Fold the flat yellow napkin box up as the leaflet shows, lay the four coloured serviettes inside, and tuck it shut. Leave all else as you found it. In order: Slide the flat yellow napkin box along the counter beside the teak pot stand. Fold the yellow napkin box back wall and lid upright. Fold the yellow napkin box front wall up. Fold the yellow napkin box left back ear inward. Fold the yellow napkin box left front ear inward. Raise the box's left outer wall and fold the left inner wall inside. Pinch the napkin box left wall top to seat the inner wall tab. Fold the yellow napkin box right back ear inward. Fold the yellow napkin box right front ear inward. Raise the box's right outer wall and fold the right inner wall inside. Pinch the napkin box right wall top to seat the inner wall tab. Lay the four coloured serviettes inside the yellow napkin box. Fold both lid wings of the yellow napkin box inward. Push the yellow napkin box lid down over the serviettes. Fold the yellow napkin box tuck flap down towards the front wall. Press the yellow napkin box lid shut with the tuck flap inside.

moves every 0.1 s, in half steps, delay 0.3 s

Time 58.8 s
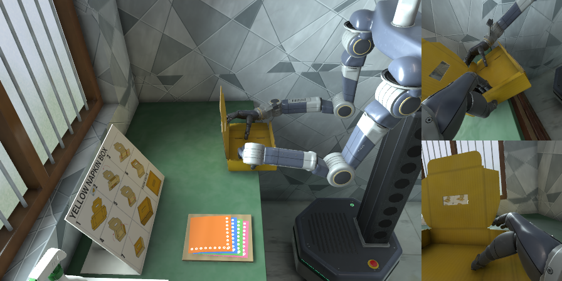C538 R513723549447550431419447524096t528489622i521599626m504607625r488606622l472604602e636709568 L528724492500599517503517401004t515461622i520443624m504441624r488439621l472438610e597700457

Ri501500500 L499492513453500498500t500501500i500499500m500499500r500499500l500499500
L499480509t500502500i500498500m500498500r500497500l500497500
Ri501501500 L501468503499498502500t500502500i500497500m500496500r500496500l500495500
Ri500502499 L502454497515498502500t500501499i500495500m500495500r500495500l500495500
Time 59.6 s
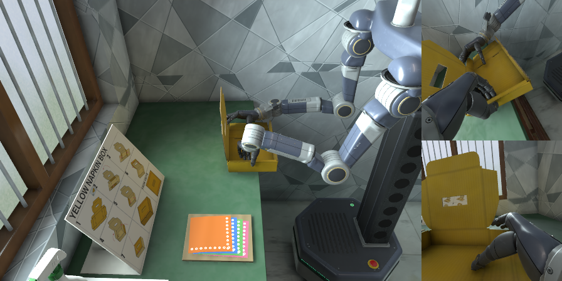C538 R513723548447550431419447523096t528489622i521599626m504607625r488606622l472604602e636709568 L528715492499600503504503400015t515467623i520438624m504436624r488435621l473433610e592698457

Ri500501500 L510514471536500502500i500498500m500499500
L507518481521500500500
L503522495
L500522500
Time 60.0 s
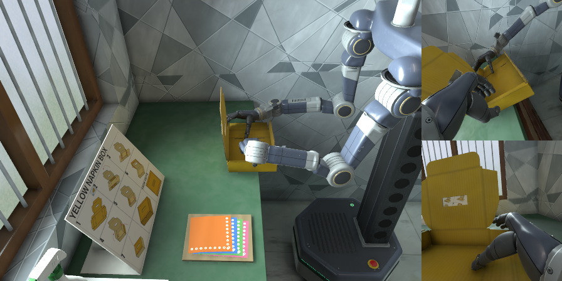C538 R513723548447550431419446523096t527489623i521606624m504607625r488606622l472604602e636709568 L529714488498595532503532405033t514477624i521430625m504430625r488429622l473426610e597700455

Ri500499500 L502522501
L502528501m500500501
Rt485495497 L500536500m500501502
L500534500
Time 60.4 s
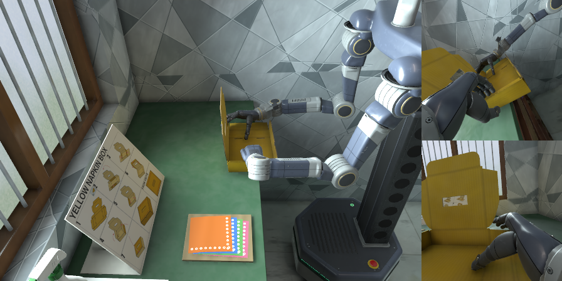C538 R513723548447550431419446523096t527489623i521606624m504607625r488606622l472604602e636709568 L530717486498592538503538408034t514477624i521429625m504428624r488429622l473426610e599701455

hold
Rt486494497 L501530503494500494500i500503500m500504502
Li500504500
Rt487498500i500494502m500496500r500497500l500498502 L502526501t501506500i501499500m500499503r500494499l500494500
